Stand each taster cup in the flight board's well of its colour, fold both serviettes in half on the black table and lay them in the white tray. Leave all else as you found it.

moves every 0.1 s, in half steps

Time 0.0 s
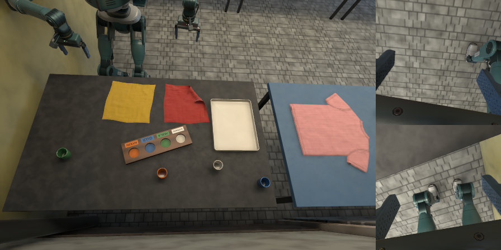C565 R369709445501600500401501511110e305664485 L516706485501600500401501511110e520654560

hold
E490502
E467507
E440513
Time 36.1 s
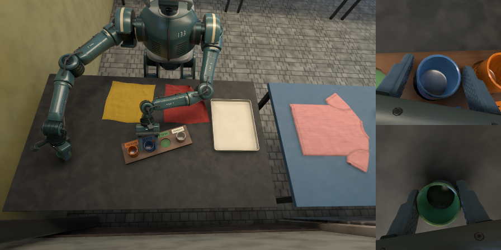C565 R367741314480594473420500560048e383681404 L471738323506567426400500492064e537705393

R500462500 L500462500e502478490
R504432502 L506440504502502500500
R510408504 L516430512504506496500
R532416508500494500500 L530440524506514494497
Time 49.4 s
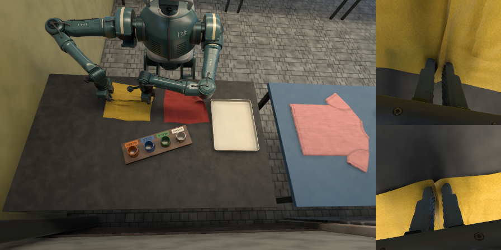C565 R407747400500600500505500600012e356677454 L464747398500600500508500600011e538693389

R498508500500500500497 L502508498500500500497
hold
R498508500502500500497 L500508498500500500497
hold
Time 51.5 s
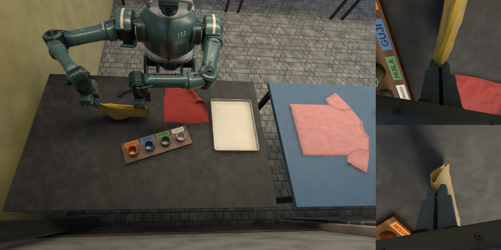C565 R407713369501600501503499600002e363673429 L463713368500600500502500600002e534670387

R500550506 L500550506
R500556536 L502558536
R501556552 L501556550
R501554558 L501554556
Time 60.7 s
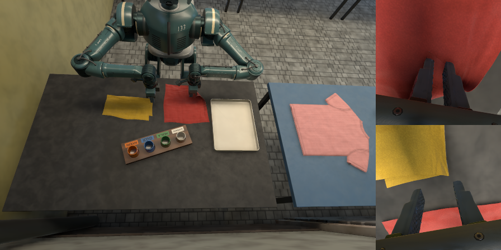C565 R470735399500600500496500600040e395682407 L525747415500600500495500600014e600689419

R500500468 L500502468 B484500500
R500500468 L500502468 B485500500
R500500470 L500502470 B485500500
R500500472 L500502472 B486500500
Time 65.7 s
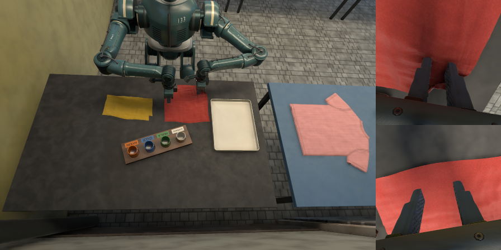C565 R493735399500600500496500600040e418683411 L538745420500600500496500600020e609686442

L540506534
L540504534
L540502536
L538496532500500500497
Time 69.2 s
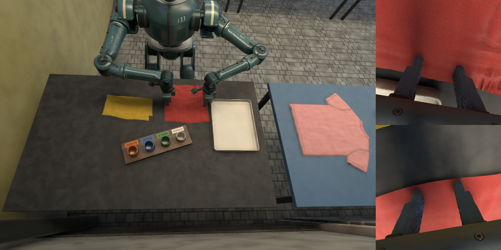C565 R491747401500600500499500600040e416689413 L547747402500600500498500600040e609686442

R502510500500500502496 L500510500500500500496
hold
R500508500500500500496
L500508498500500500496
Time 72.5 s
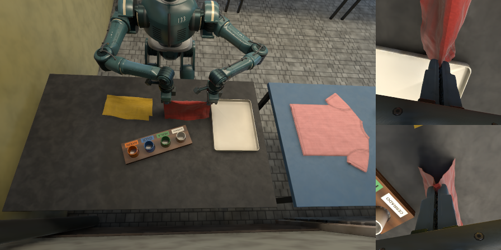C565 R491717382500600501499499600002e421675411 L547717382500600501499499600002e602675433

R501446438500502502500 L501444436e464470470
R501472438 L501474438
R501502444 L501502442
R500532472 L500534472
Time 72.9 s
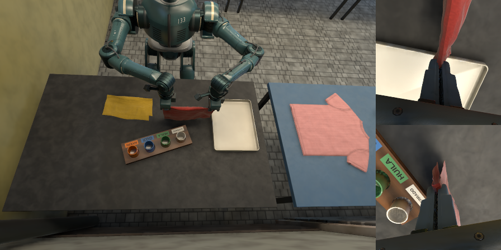C565 R491713369499600501500499600002e429670410 L547714370500600501499499600002e594672427

R500552506 L500552506
R500558534 L500556536
R499556550 L499556552
R499556558 L499556558
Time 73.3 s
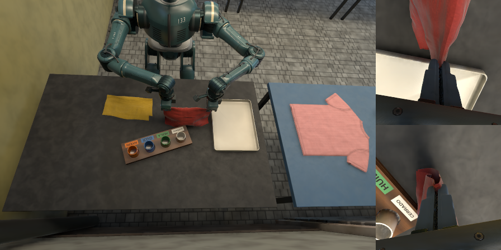C565 R491725377499600500500500600002e425676410 L547726378500600500499500600002e598677430

R499554560 L501554558
R499552560 L499552560
R499550560 L499550560
R499546556 L499546556e522512526
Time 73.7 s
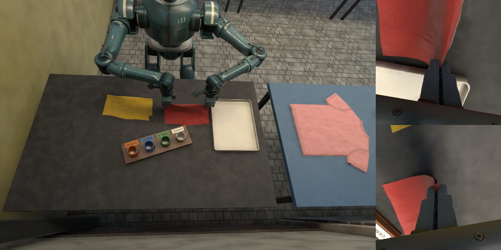C565 R491736390499600500500500600002e419682411 L547737391500600500499500600002e604682436

R499540552 L499540552
R499536550 L499536550
R499534550 L499536550
R499530546 L501530546
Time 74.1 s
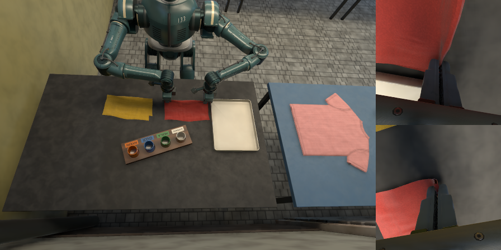C565 R491744401499600501500499600002e417686412 L546744401500600500499500600002e608685441

R500526540 L502526542
R500518526 L500516526
R500506510
hold
hold
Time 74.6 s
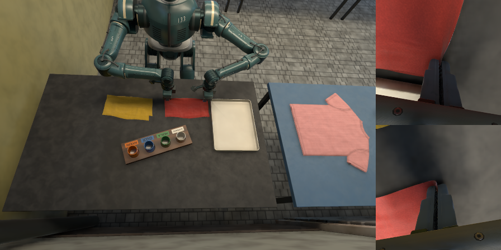C565 R491746405499600501500499600002e416688413 L546747406500600500499500600002e610686444

R500500500500500500522 L500500500500500500522
hold
hold
hold
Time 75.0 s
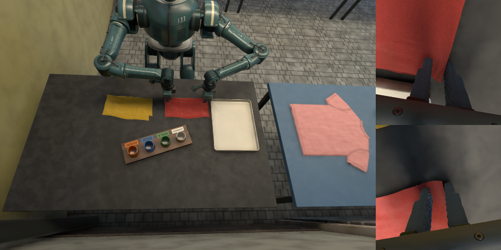C565 R491746405499600501500499600023e416688413 L546747406500600500499500600021e610686444

hold
hold
R500496498 L500496500
R500474498 L500476500
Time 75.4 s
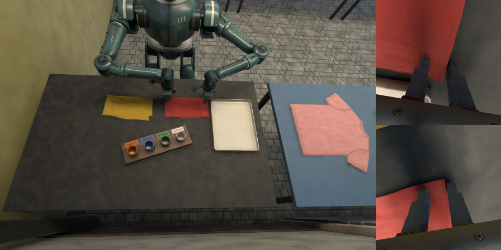C565 R491746405499600501500499600024e416688413 L546746406500600500499500600024e610686444

R496450500 L496452500
R476436502 L476436500
R450438501500500500503 L450436499500500500503
R422458501 L422458499e451484439
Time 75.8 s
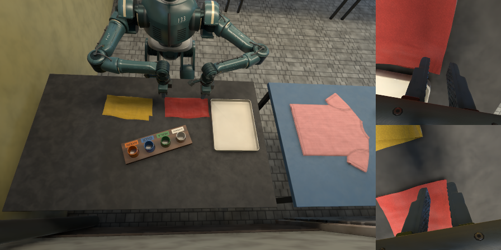C565 R484733405499600500500500600027e411682413 L539733405500600500499500600027e608682440

R402482501500502500500 L402482499500502500500e431490427
R392496501 L392494499
R392498501 L392496497500502500500
R392498503500502500500 L392496497
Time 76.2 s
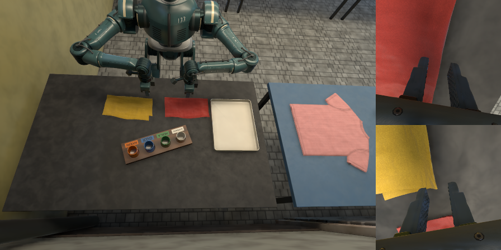C565 R461732405500600500501500600027e390681423 L517732405501600500500500600027e591681424

R394496503500502500503 L392496497500502502503
R392496501 L392494499
R392498501 L392496499500502500500
R394500501502502500500 L392498497500502500500e394492469
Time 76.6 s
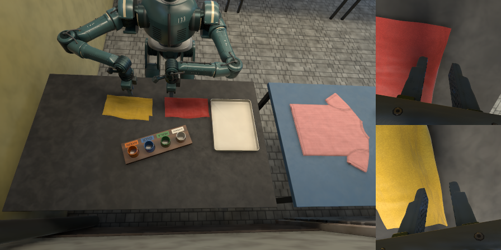C565 R438731405500600500502500600030e373680439 L493731404501600500502500600030e570682414

R394502503 L392502497
R396510503500502500500 L396510497500502502500
R402516501 L402516499
R422520501 L420520499
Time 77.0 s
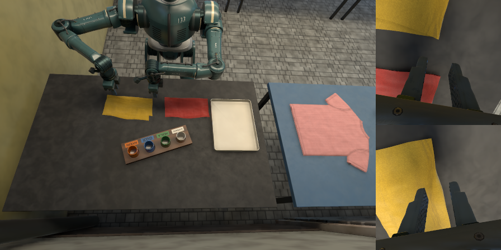C565 R416733405501600500503500600030e362679456 L472733404500600501503499600030e548682411

R444516499 L444518497
R470510500 L472512498
hold
L500500500
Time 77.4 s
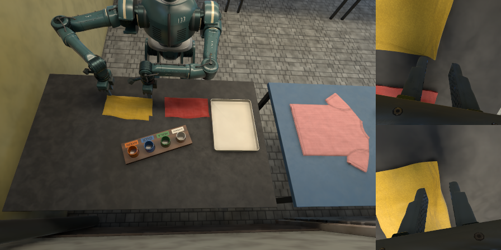C565 R411735405500600500503500600030e360679462 L466736403500600500503500600030e540683411

hold
R500500500 L500498500500502500500
hold
L496502492500500500497
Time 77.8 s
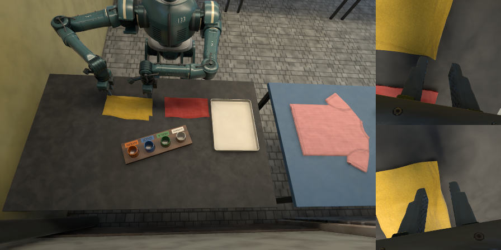C565 R411735405500600500503500600030e360679462 L466735403500600500503500600030e541683411

L488510476
L478516462500500500491
L473518452
L473520452500500500495
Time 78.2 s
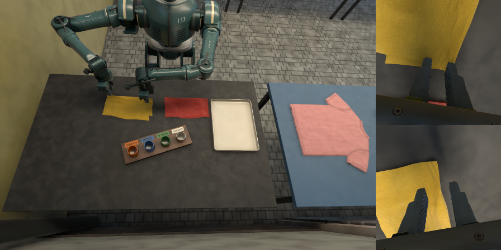C565 R411735405500600500503500600030e360679462 L462739395500600501503499600015e535684412

L478524458
L486528472
L492530486498500502500
L496524494
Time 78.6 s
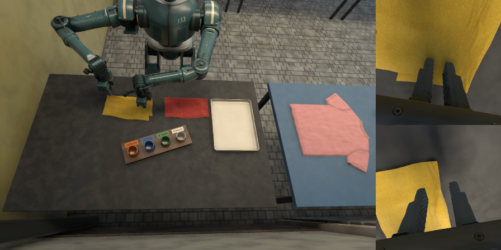C565 R411735405500600500503500600030e360679462 L459744390500600500503500600014e530687414

hold
L500502500
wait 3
L500500500
L500506500
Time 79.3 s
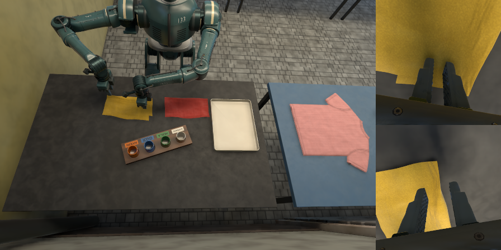C565 R411735405500600500503500600030e360679462 L459745390500600500503500600014e530687414

L500510500500498500500
L500510500
L500506500
L500504500
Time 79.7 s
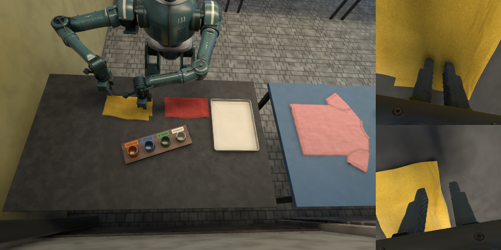C565 R411735405500600500503500600030e360679462 L459747390500600500502500600014e530688414

hold
L500502500
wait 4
L500502500
hold
L500504500
hold
hold
L502502504
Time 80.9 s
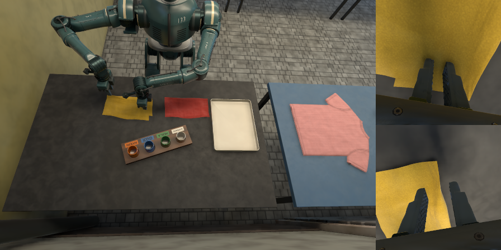C565 R411735405500600500503500600030e360679462 L459747390500600500502500600014e530689414

L504502514
L506504520
L508504524
L508502524
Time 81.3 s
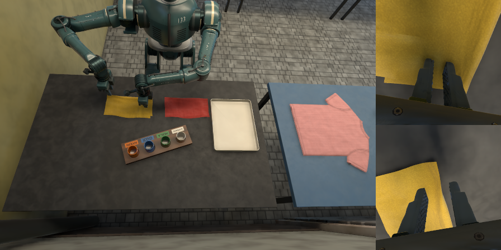C565 R411735405500600500503500600030e360679462 L460747394499600500502500600014e532689413

L508502524
L506504518
L504504510
hold
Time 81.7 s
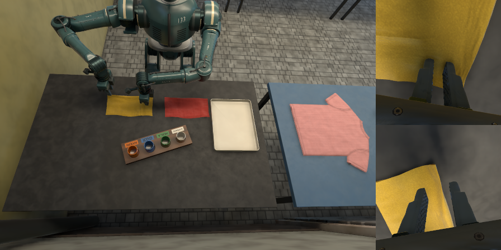C565 R411735405500600500503500600030e360679462 L461747396499600500502500600014e534690413

L500504502502500498500
hold
hold
L500484502
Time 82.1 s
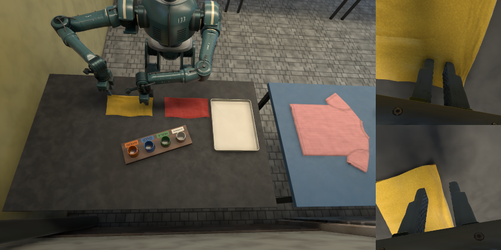C565 R411735405500600500503500600030e360679462 L461747397500600500502500600014e534690413

L502464504500500500510
L512452516
L522454528500500500517
L526464534
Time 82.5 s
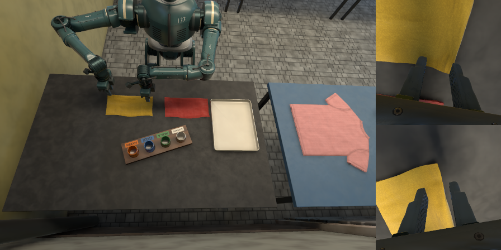C565 R411735405500600500503500600030e360679462 L464738401500600500502500600032e537686412

L520476530
L512488518
hold
hold
hold
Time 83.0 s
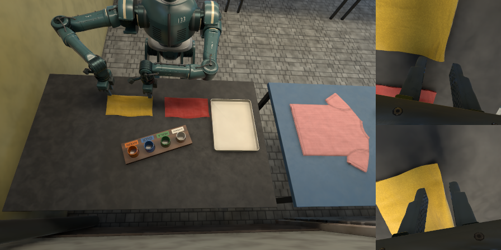C565 R411735405500600500503500600030e360679462 L466736404500600500502500600032e540685412

hold
R500512500 L490514504
R500526498 L478526508500498500500
R500534498500498500500 L474534508
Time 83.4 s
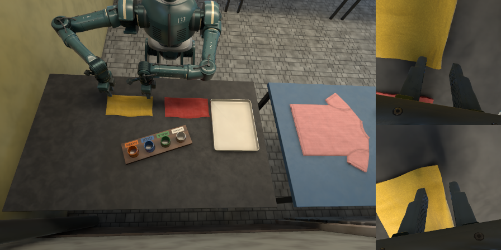C565 R411739405500600500503500600030e360680461 L463739405500600500501500600032e538686412

R500536498 L478536506
R500534500 L488534504
R500528500 L494528502
R502516500 L498518502
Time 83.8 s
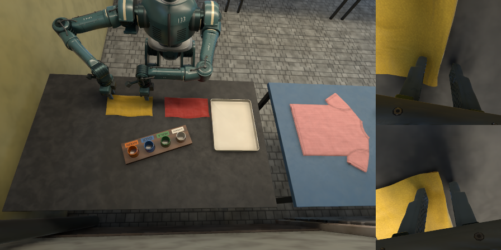C565 R411745405500600500502500600030e360682461 L461746406500600500501500600032e535690413

hold
hold
R500500500
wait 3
L500498498
hold
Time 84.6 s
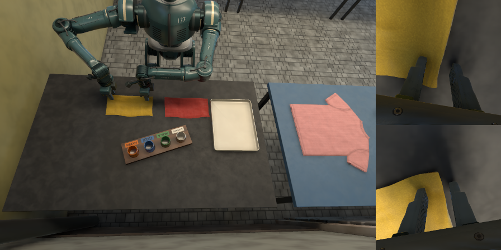C565 R411746405500600500502500600030e360682461 L461746406500600500501500600032e535690413

hold
hold
R500504500 L500504500500498500500
R498510500502498502500 L500512500
R498512502 L500516500
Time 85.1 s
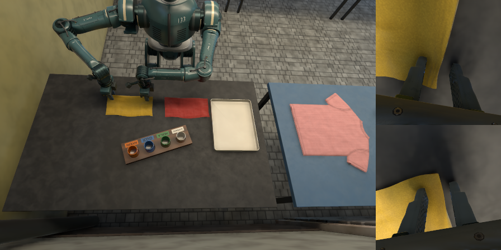C565 R411747405499600500501500600030e360682461 L461747406500600500500500600032e535691413

R500510500 L500514500
R500510500
L500510500
R500510502502500498503
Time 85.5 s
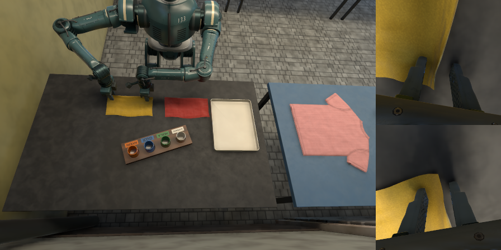C565 R411747405499600500501500600030e360682460 L461747406500600499500501600032e535691413

R500510502502500498503
hold
hold
hold
R500508498502500500496 L500510500502500500496
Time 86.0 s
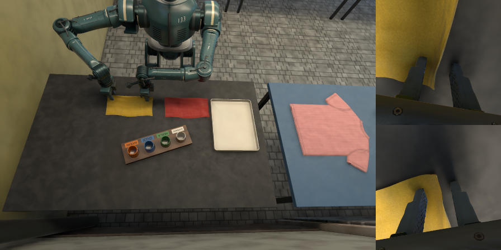C565 R411747405500600500501500600032e360682461 L461747406500600499500501600030e535691413

hold
R500508502502500500496 L500510502502500500496
hold
R500508502502500498496 L500508504502500500496
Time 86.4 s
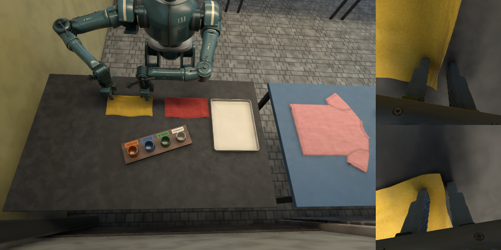C565 R411747405499600499501501600022e360682461 L461747405500600499500501600020e535691413

hold
R498508504504500500496 L500508504504500500496
hold
R500508504502500500496 L500508504502500500496
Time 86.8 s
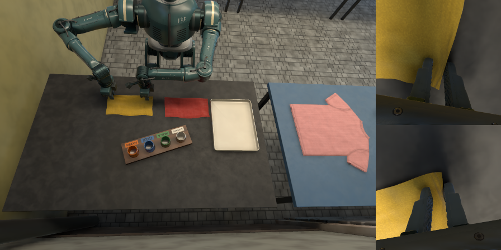C565 R411747404499600499501501600014e360682460 L461747405500600499500501600013e535691413

L500510504502500500500
R500508504502500500496 L500510504502500500497
hold
R500510504504500500497 L500510504504500500497
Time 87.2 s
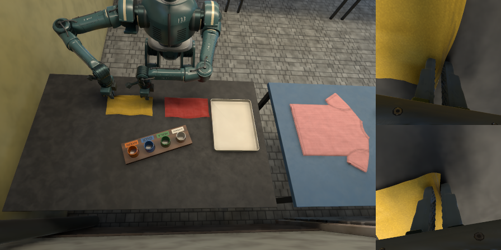C565 R411747404499600499501501600006e360682461 L461747405500600499500501600006e535691413

hold
R498510504504500498497 L500510504502500500497
R498508504
R498508504502500500500
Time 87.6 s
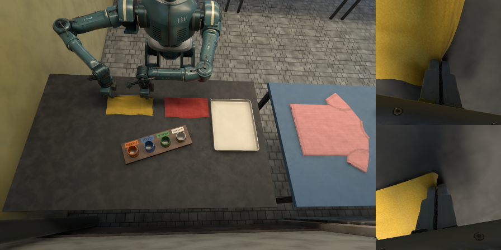C565 R411747405500600500501500600002e360682460 L461747405500600499500501600001e535691413

hold
hold
R498510504502500500506 L500510504502500500506
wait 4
R498488498 L500488498504500500500
